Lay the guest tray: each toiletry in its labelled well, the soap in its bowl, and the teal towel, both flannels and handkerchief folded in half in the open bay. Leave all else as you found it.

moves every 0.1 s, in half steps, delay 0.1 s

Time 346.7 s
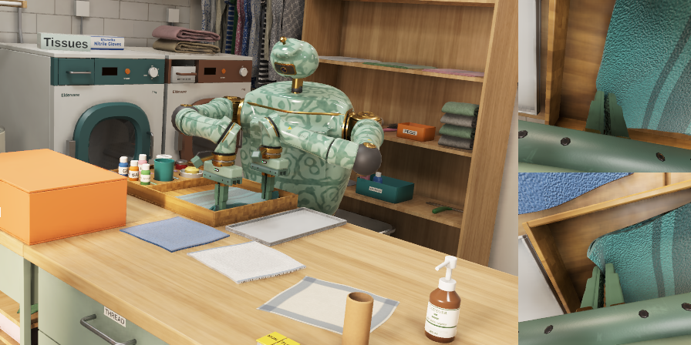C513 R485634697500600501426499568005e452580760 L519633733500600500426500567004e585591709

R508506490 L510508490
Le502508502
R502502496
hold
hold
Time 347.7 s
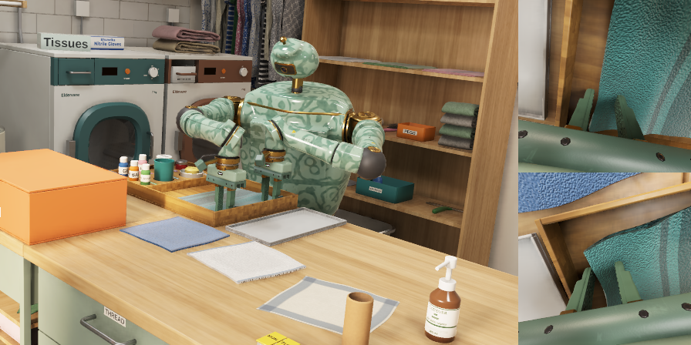C513 R487635694500600501426499567030e455580759 L521634731500600500426499567031e588593709

hold
hold
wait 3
R500502502
hold
hold
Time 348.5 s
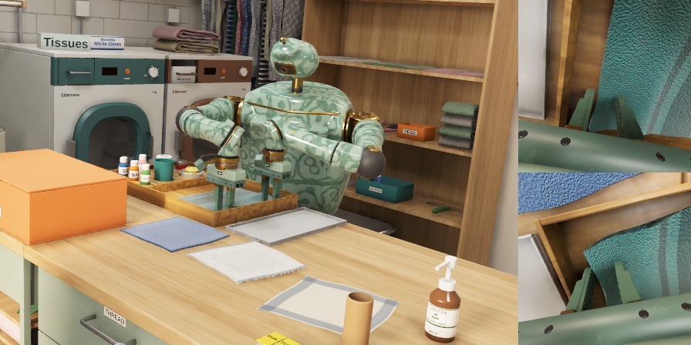C513 R487635695500600500426500567030e454580759 L521634731500600500426500567030e588593709

hold
R500488500 L500488502
R502474500 L500472502
R502460500500502500500 L500456502
R502450502 L502448500
R502442502 L502440500e502454496
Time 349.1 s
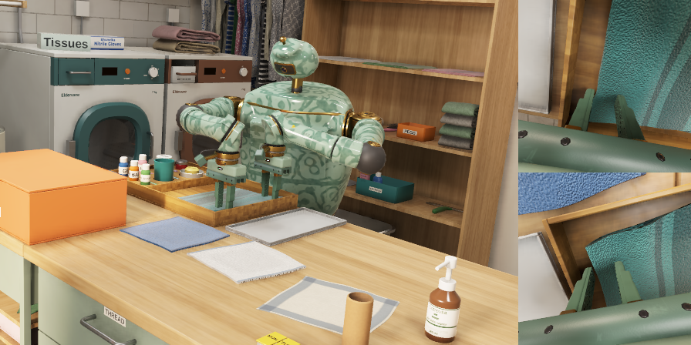C513 R487631694500600500426500567030e455577759 L521629731500600500426500567030e587588709

R502438502500502500500 L504436498500498500500e502452498
R502436504502510500500 L512432494500492500500e510444500
R500432510500518500500 L522430486498486500500e522438502
R494426520498526500500 L538424474500482500500e542434504
R488426528498530500500 L550424464500482498500e554434508
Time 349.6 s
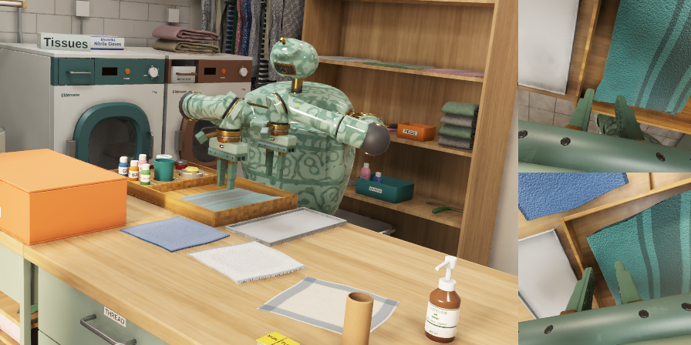C513 R487614695500600501431499573030e456568760 L523612729499600500423500563030e590574709

R488436528500526500500 L548434464500484498500e552446510
R492452522500518500500 L538452472500488498500e542466508
R494474512500510500500 L522474484
hold
hold
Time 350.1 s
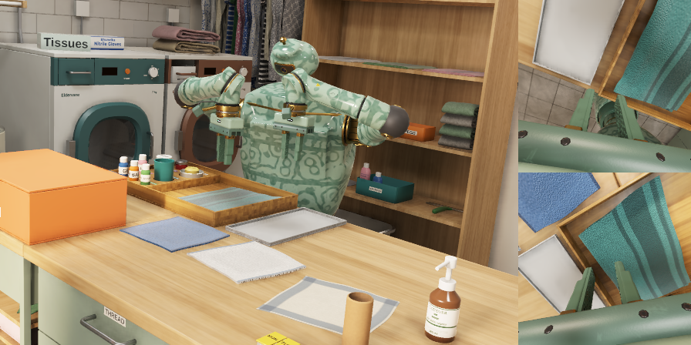C513 R485600701500600499447500585030e452560764 L533598721500600500416500554030e601563711

R500500502
hold
hold
R496502496500508500536
R494504492500518500500
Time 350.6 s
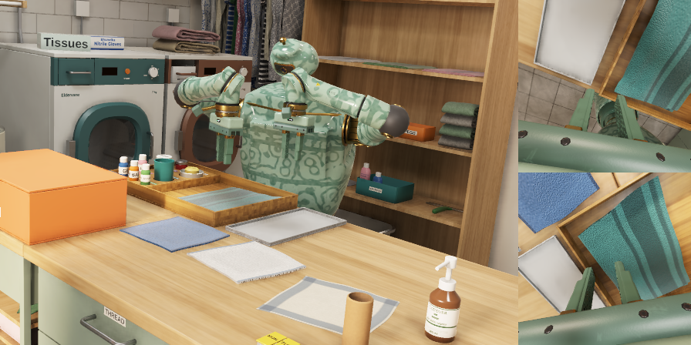C513 R485600701500600500447500585031e452560764 L533598721501600500416501554030e601562711

R490506490500528500500
R488506488500532498500
R488506486500534498500
R488508484500534500500
R488508484500536500500 L502498502
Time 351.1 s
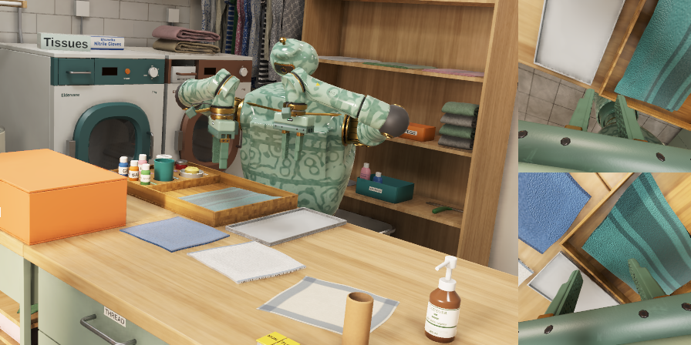C513 R482602697501600500472500596066e453561763 L533598721501600500416501554030e601562711

R488508484500536500500
R488508486500534500500
R488508486500534500500
R486506486500534500500
R486506484500536500500
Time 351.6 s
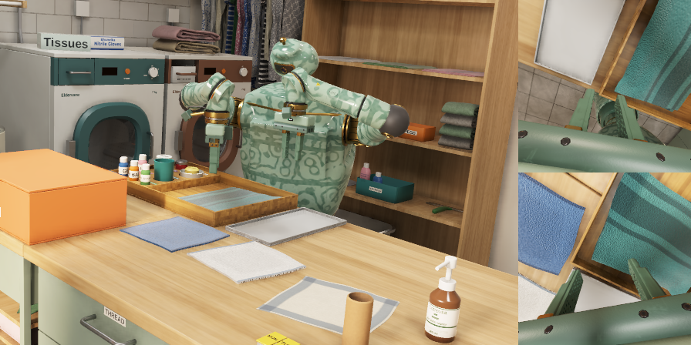C513 R478605693501600500504500600066e456563761 L533598721501600500416501554030e601562711

R488508484500534500500
R488508486500534500500
R488508486500534500500
R488508486500534500500
R490506488500528500500
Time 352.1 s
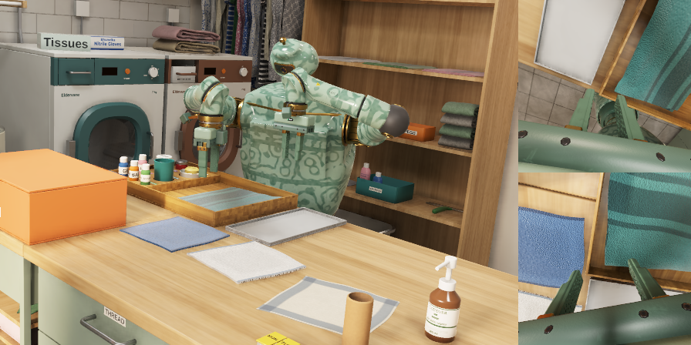C513 R475607689501600501535499594066e461565759 L533598721501600500416501554030e601562711

R494502492500520502500
R496500496500510502500
hold
hold
hold
hold
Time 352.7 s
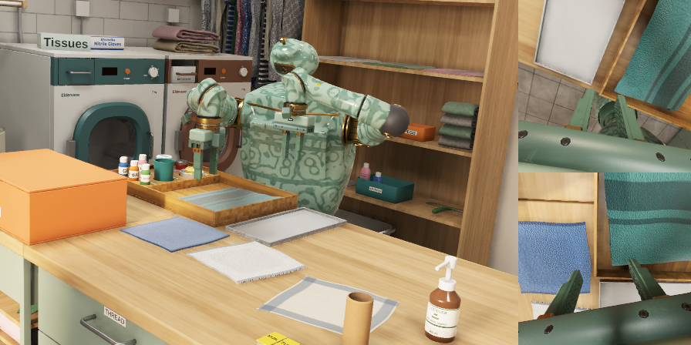C513 R473608687500600501546499589066e465565757 L533598721501600500416501554030e601562711

R500498502
R498498504 B501501500
B501502500
R496500504 B501503500
R496500506 B501503501
R494498510 B502503501
